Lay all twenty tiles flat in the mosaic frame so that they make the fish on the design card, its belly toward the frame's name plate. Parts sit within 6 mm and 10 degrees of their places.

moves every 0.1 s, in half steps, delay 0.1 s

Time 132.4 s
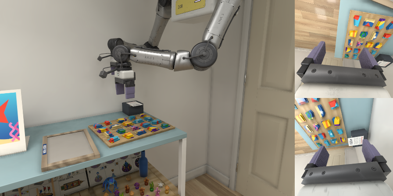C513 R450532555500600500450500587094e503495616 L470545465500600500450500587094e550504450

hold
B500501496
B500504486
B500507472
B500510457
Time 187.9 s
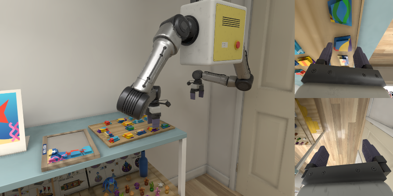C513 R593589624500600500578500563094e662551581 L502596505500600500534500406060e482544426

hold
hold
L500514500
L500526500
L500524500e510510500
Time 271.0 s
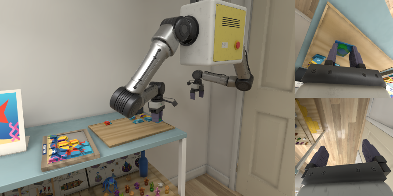C513 R593589625500600500578500563094e662551581 L505592513500600500456500410035e473545438

L364500475501414502500e473442450
L364500475501414502500e480450460
L365500474500414500500e484460469
L365500474498416501500e489468478
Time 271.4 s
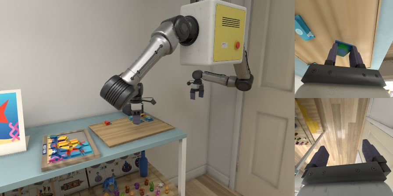C513 R593589624500600500578500563094e662551581 L479592508500600500512500401035e468533426

L365498474498416501500e493480488
L365498474501414502500
L365500474501414502500
L365500474498414501500
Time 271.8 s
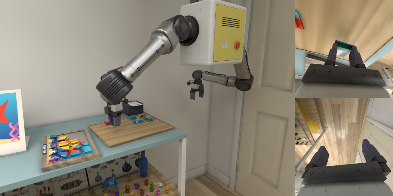C513 R593589625500600500578500563094e662551581 L450592501501600500569500428035e466528423

L366500475498414501500
L366500475498414501500
L366500475498416501500
L365502476500416503500
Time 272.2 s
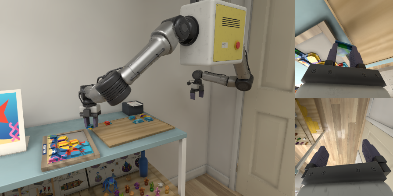C513 R593589625500600500578500563094e662551581 L417592494501600500600499493035e463530429

L370502477500418503500
L396504481498432501500
L425508486498452501500
L461512494498476501500
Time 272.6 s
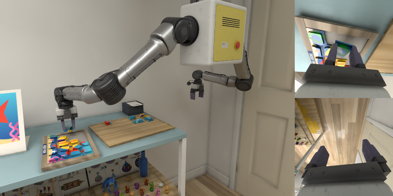C513 R593589625500600500578500563094e662551582 L391592489501600501587499550035e457533443

L487516500
L500516503498500501500
L501512502
hold
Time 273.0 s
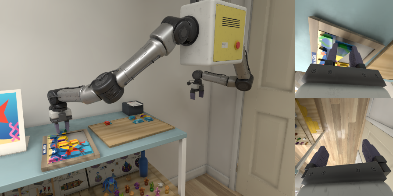C513 R593589625500600500578500563094e662551582 L386595488500600500581500559035e455533448

hold
hold
L501504502
L501508502
L501510502
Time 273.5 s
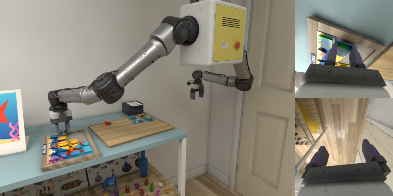C513 R593589624500600500578500563094e662551582 L386596488500600500581500559035e455533449

L500510500
L500510500
L498510501
L498508501
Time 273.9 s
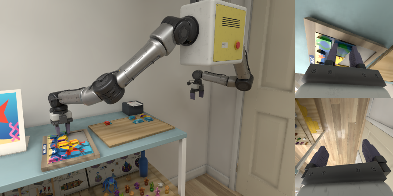C513 R593589625500600500578500563094e662551582 L386598488500600500581500559035e456534450

L499508498
L498506497
L497504500
L497502500
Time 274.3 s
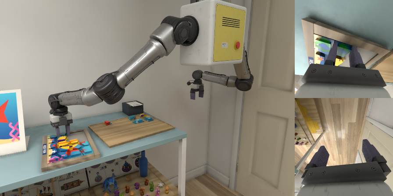C513 R593589624500600500578500563094e662551582 L386600488500600500581500559035e456534451

hold
hold
L500502500500500500510
L500502500500500500505
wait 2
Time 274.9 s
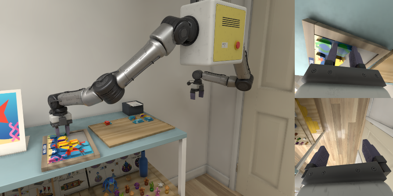C513 R593589624500600500578500563094e662551582 L385601488501600500581499559035e455534451

hold
hold
L500476500
L505454504500502500500
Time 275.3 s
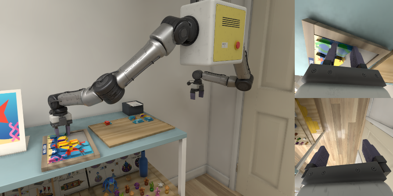C513 R593589624500600500578500563094e662551582 L385601488500600500581500559040e455534451

L526458518500504500500
L557480540500508500508
L586494561500512500500
L600500573500512500500
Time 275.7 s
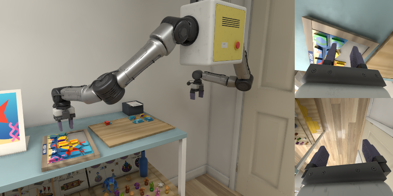C513 R592589624500600500578500563094e662551582 L389593491500600500582500557040e457534446

L603500578500514500500
L604502579502514499500
L606502578500514497500e529536518
L606502578499514498500
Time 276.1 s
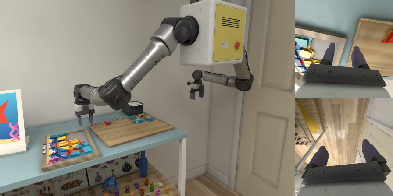C513 R593589624500600500578500563094e662551582 L412593508499600500588501548048e463540444

L606500578500514500500
L606500578502514499500
L605500576502514499500
L603500578500514500500
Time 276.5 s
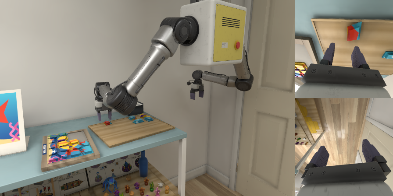C513 R593589624500600500578500563094e662551582 L435593525500600500592500538048e469547451

L603500578500514500500
L605502576499514498500
L605500576499514498500
L606500578502516499500
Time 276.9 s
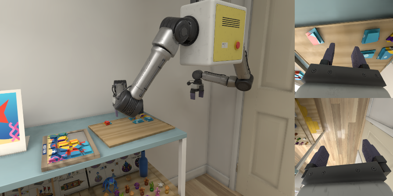C513 R593589625500600500578500563094e662551582 L458593542500600500596501528048e475554463

L603500578502514499500
L600502573500514500500
L583504560500512500500
L560506543500508500500
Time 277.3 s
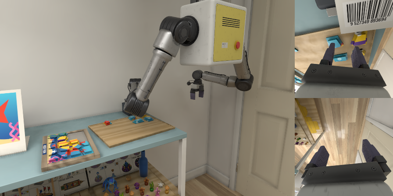C513 R593589625500600500578500563094e662551582 L480593559500600500598500518048e483559478

L530510520
L508514507
L500516500
L500512500
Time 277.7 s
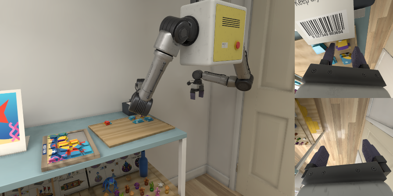C513 R593589625500600500578500563094e662551582 L488595565500600500599500514048e486561484

hold
hold
hold
L499512498
